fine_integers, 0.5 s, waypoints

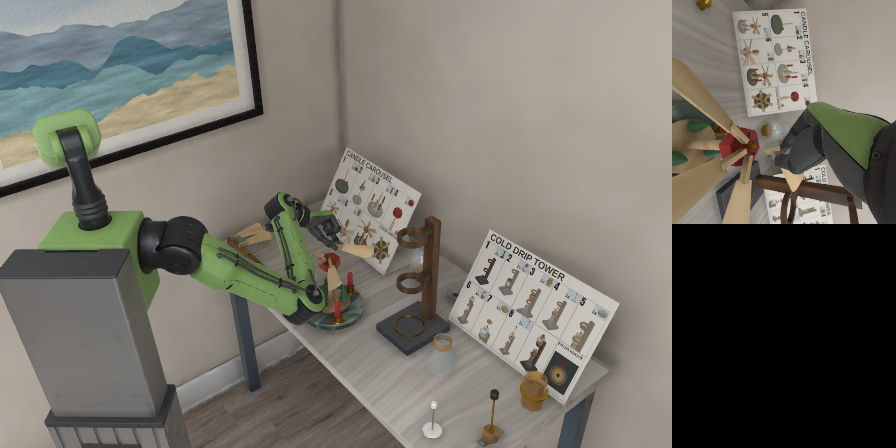R 448 -476 991, -23 -57 -79, 92 -38 0, 0, tips 15 37 124, 16 55 125, 7 45 63, -10 44 55. Base. Camera -1039 -594 2052, 83 6 -55, 5 -100 -4
44757,-47623,99079,22207,14813,-7601,0,1459,3718,12420,1622,5464,12542,658,4478,6289,-993,4355,5545,0,0,0

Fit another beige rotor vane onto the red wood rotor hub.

44637,-47758,97209,21934,15065,-7625,17,1661,4367,12270,1721,4716,12292,658,4479,6445,-991,4238,5757,-2,-1,1
